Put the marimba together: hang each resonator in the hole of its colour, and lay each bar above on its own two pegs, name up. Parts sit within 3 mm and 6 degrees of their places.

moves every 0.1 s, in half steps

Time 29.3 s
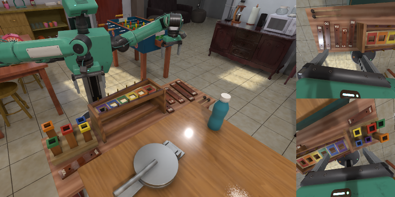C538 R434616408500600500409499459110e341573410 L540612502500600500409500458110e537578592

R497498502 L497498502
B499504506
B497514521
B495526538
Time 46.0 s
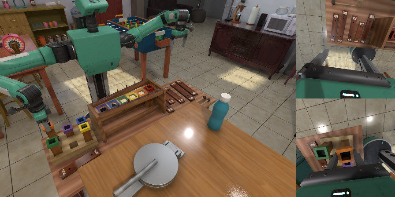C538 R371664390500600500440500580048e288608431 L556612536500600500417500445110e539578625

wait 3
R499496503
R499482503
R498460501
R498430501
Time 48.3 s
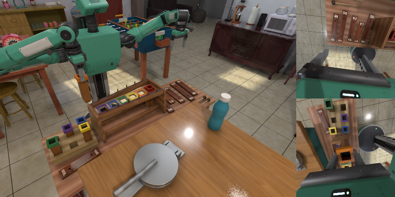C538 R422606420499600500440500580048e333584411 L557612536500600500417500445110e539578625

R589478557
R588478555
R588478555
R588480555
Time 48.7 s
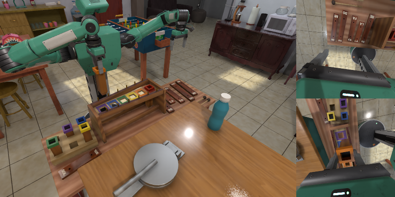C538 R439602430499600500440500580048e354578410 L557612536500600500417500445110e539578625

R588480555
R586478556
R586478556
R588480555499498498500
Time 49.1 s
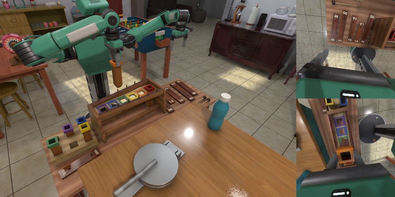C538 R461598444499600500440500580048e375572414 L557612536500600500417500445110e539578625

R588482555
R588488555
R585500555500500500500
R580522551
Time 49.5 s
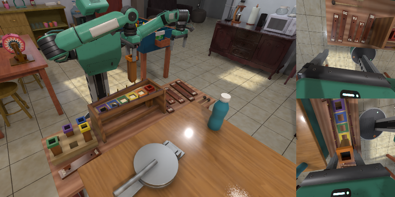C538 R481597456499600500439500579048e396569423 L557612536500600500417500445110e539578625

R570546545
R550572534
R531584521
R513572511
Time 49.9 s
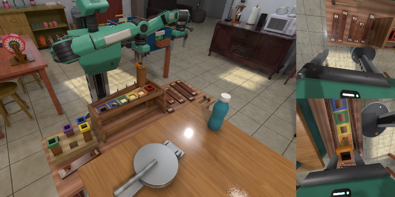C538 R492612462499600499439500579048e407575427 L557612536500600500417500445110e539577625

R502552503
R498530501
R498514501
hold
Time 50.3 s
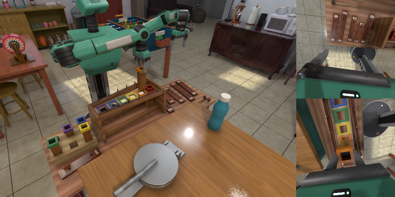C538 R492618463499600500439500579048e408579426 L557612536500600500417500445110e539578625

hold
R496498500
R495506499
R493520500
R493532500
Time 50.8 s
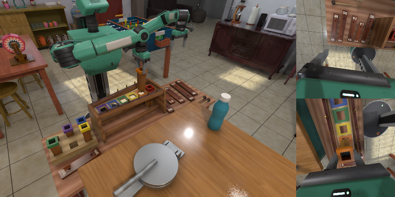C538 R492621462499600499439500579048e408580425 L557612536500600500417500445110e539578625

R496538500502498499500
R498550501
R498562501
R497574502
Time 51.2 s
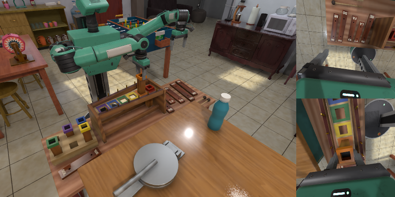C538 R492632462500600500438500579048e408586423 L557612536500600500417500445110e539578625

R497580499
R496584500
R497582502
R498570501
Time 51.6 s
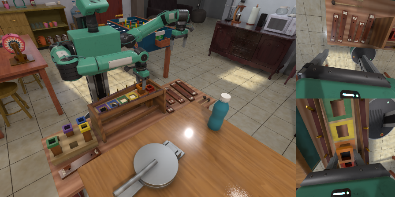C538 R491650462500600500438500579048e408596421 L557612536500600500417500445110e539578625

R498548501
R497530499
R497516499
hold
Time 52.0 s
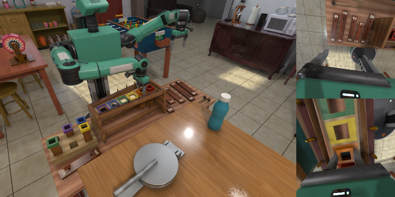C538 R492659462500600500438500579048e408600421 L557612536500600500417500445110e539578625

hold
R498500501500500500510
R498500501500500500507
hold
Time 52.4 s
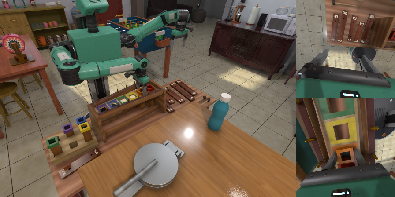C538 R492659462500600500438500579055e408600421 L557612536500600500417500445110e539578625

R496500500
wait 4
R496496500
R496482500
R494462497
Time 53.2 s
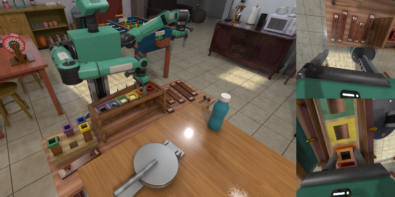C538 R491656462500600500438500579055e408600420 L557612536500600500417500445110e539578625

R484438488
R472426475499502498500
R452434456
R436452442500502500508
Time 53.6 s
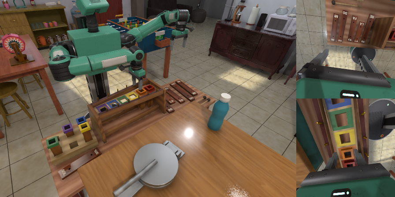C538 R486644457501600499439501579055e401593417 L557612536500600500417500445110e539578625

R424474433501504502500
R421490428
R418496427500502500500
R418496427500504500500
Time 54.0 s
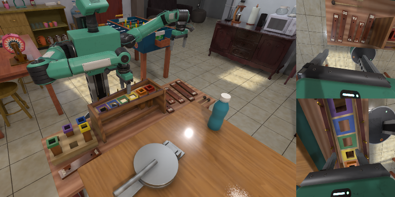C538 R469641441500600500441500581063e382593410 L557612536500600500417500445110e539578625

R419496429
R421498428
R420498426498502501500
R420498426498504501500
